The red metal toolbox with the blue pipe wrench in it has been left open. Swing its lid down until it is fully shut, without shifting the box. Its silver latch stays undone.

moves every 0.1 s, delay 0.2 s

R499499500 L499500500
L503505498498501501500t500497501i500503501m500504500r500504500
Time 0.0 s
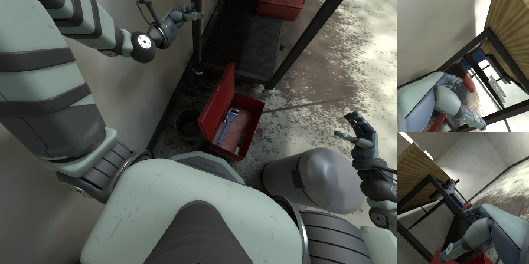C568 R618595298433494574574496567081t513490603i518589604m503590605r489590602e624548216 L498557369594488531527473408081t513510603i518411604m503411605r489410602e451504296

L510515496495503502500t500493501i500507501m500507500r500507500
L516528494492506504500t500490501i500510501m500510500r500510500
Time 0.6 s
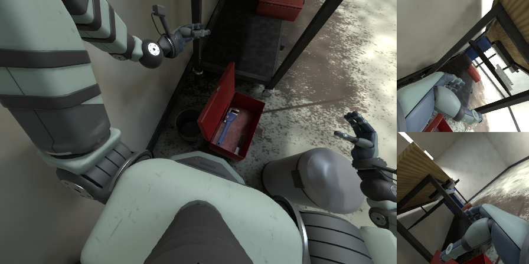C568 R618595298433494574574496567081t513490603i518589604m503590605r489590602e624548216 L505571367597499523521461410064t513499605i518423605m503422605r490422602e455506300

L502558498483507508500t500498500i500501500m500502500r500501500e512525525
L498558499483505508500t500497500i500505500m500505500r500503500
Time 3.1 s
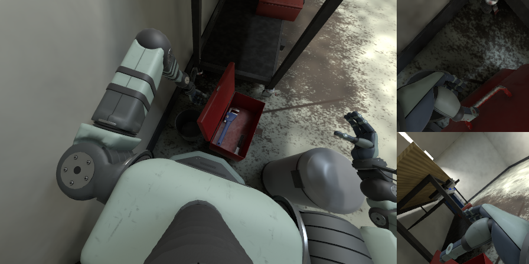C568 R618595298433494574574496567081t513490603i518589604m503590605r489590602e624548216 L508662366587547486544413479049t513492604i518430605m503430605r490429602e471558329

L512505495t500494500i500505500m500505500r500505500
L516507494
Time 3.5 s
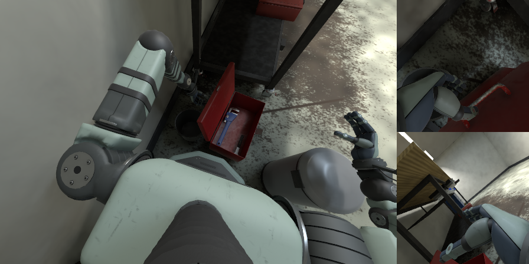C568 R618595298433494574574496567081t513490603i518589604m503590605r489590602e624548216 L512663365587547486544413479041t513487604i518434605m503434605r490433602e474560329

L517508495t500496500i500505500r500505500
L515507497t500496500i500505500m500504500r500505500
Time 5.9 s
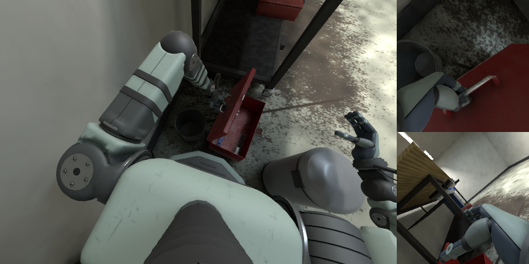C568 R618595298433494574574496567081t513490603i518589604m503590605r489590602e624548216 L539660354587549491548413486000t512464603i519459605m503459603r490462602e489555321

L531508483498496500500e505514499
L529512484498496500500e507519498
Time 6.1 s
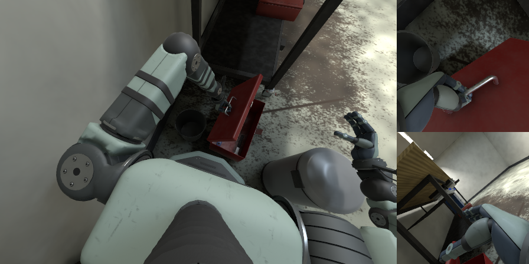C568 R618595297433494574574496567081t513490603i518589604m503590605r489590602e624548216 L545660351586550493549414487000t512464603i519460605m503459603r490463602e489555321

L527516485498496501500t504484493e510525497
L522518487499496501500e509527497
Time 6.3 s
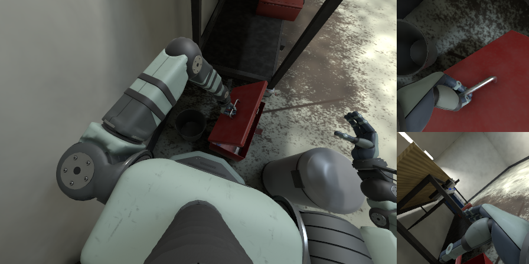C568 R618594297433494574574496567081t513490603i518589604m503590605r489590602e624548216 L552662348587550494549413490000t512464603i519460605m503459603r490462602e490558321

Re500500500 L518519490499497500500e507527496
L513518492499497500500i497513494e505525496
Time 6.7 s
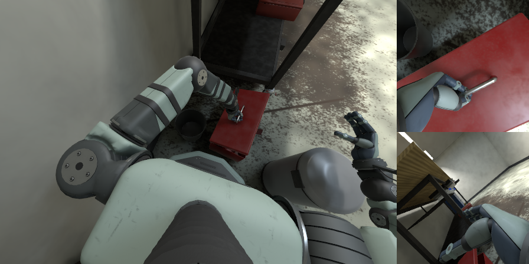C568 R617594297433494574574496567081t513490603i518589604m503590605r489590602e624548216 L562670343586550497550414494000t512464603i519459605m503459603r490462602e494568319

L504511497t505485493
L502509498500499500500
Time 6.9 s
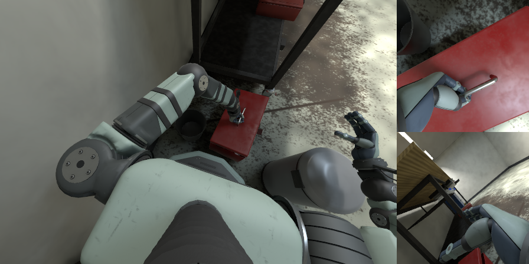C568 R617595297433494574574496567081t513490603i518589604m503590605r489590602e624548216 L564674341586550498550414496000t511464603i517458605m503459603r490462602e495574318

L501507499500499500500
L499504500
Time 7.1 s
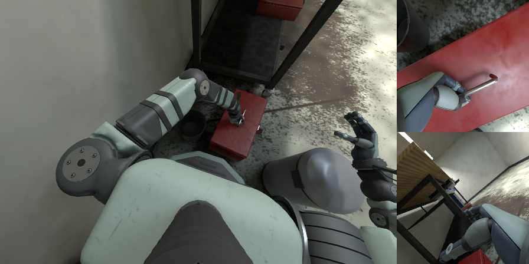C568 R617595297433494574574496567081t513490603i518589604m503590605r489590602e624548216 L565676341586550499550414496000t512464603i516458605m503459603r490462602e496576317

Li500513494
Lt505484493
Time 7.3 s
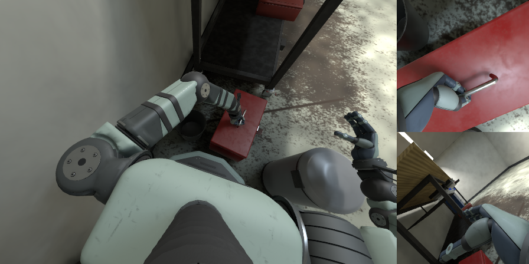C568 R618595298433494574574496567081t513490603i518589604m503590605r489590602e624548216 L566677341586550500550414497000t511464603i516459605m503459603r490462602e497578316

hold
L498502500t504487495i500510496m500501500
Lt502495499i500504499
L499503500t500501500i499500500m500499500
L499502500i499500500r500499500
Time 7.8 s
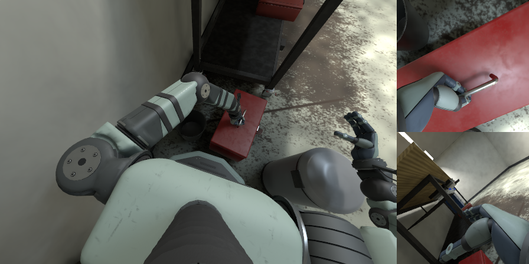C568 R618595298433494574574496567081t513490603i518589604m503590605r489590602e624548217 L566677341586551500551414497000t512465603i518459605m503460603r490462602e497578316

L498501500500500500500t500500499i500499500r500498500
Li500498500m500497501
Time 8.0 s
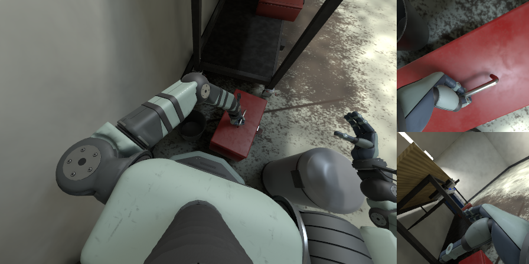C568 R618595298433494574574496567081t513490603i518589604m503590605r489590602e624548217 L566677341586551500551414497000t511467604i517459605m503461603r490462602e497578316

L497501500t500502500i499494501m500494501r500496500
L497500500t500506500i500489499m500488501r500492500
L496500500t501510501i500482498m500484501r500487500
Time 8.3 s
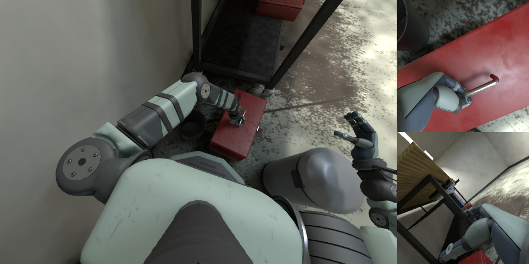C568 R618595298433494574574496567081t513490603i518589604m503590605r489590602e624548216 L566677341586551500551414497000t511468603i516458605m504461603r490460602e497578316

L495500500t501513501i501483498m500478502r500484501
L493500500t501514501i501486500m500472502r500484500
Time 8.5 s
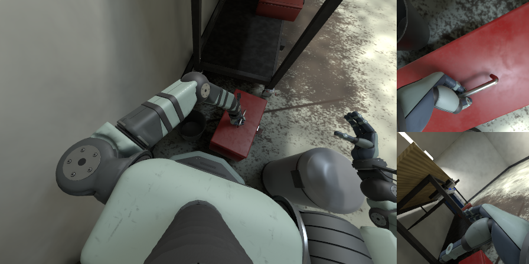C568 R618595298433494574574496567081t513490603i518589604m503590605r489590602e624548217 L566677341586551500551414497002t511470603i516453606m504458602r490456602e497578316

L490498500t500514500i501489501m501467501r500484500
L486497500t500513500i501487501m501469499
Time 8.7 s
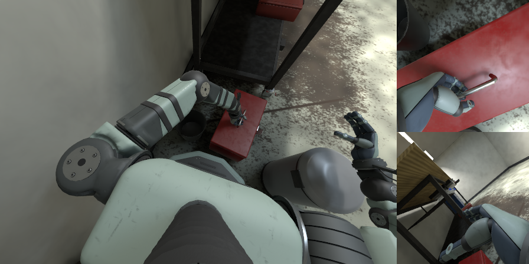C568 R618595298433494574574496567081t513490603i518589604m503590605r489590602e624548217 L566675341586551500551414497023t512480604i517440604m504449603r490444603e497576317

L483493500t500513500i500489500m501464496r500487500
L481488500t500513500i500489500m501465496r500487500
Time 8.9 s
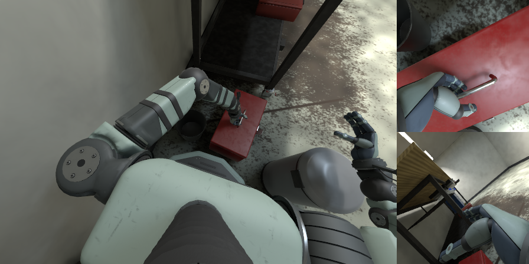C568 R618595298433494574574496567081t513490603i518589604m503590605r489590602e624548217 L564674341586551500551414497035t512486604i517435605m504441602r490437602e496575318

L479477500t500512500i500490500m500468495r500486500
L480466500t500512499i500489500m500472494r500487499
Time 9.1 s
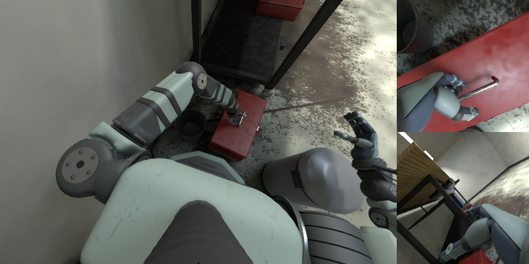C568 R618595298433494574574496567081t513490603i518589604m503590605r489590602e624548217 L561672341586551500551414497054t512493605i518428605m505427602r490430603e494572319

L487458501t501511499m499490501r500489499
L493458500i500492499m499505506r500492500
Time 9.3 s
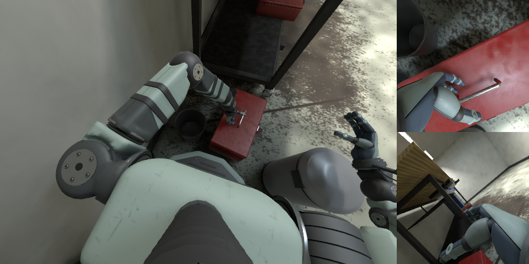C568 R618595298433494574574496567081t513490603i518589604m503590605r489590602e624548216 L556665341586551500551414497080t512503604i518420605m505401598r490420603e490562322

L498465500i500494499m499511507r500494500
L500474500i500496499m499511505
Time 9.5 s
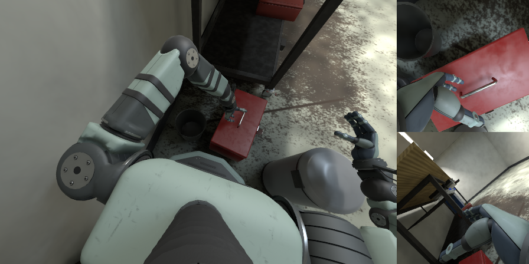C568 R618594297433494574574496567081t513490603i518589604m503590605r489590602e624548216 L555656341586551500551414497081t513509604i518415605m504399600r489413602e487554322

L501486499m500507503
hold
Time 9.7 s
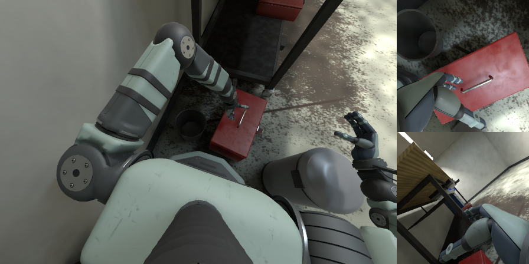C568 R618594297433494574574496567081t513490603i518589604m503590605r489590602e624548216 L555651341586551500551414497081t513510603i518411604m504405603r489411602e487551322

hold
hold
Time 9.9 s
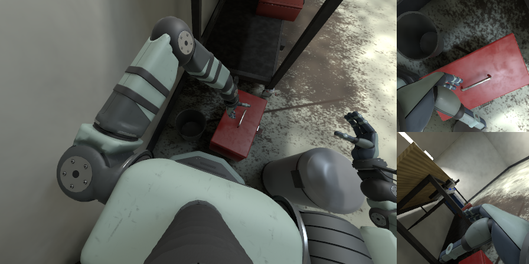C568 R618595297433494574574496567081t513490603i518589604m503590605r489590602e624548216 L555649341586551500551414497081t513510603i518411604m504410605r489410602e486548321

hold
hold
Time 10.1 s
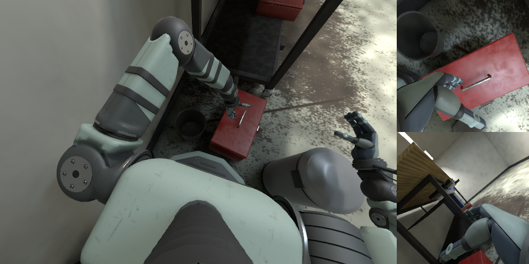C568 R618595297433494574574496567081t513490603i518589604m503590605r489590602e624548216 L555649341586551500551414497081t513510603i518411604m504411605r489410602e486548321

hold
hold
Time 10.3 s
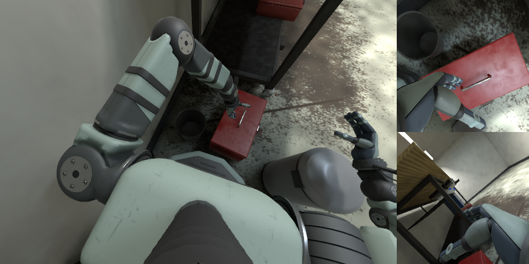C568 R618595297433494574574496567081t513490603i518589604m503590605r489590602e624548216 L555649341586551500551414497081t513510603i518411604m504411605r489410602e486548321

hold
hold
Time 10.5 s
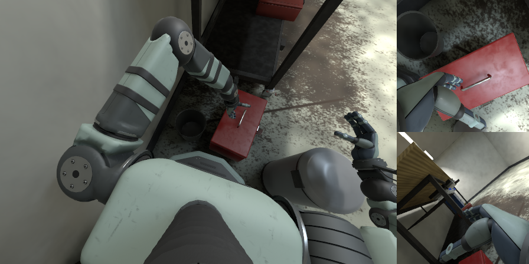C568 R618595297433494574574496567081t513490603i518589604m503590605r489590602e624548216 L555649341586551500551414497081t513510603i518411604m504411605r489410602e486548321

hold
hold
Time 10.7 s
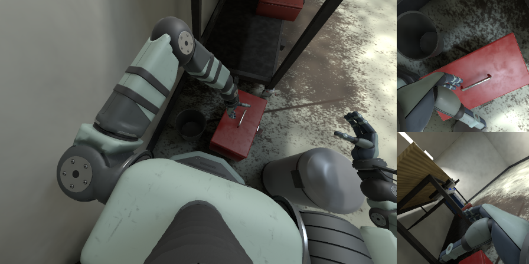C568 R618595297433494574574496567081t513490603i518589604m503590605r489590602e624548216 L555649341586551500551414497081t513510603i518411604m504411605r489410602e486548321

done
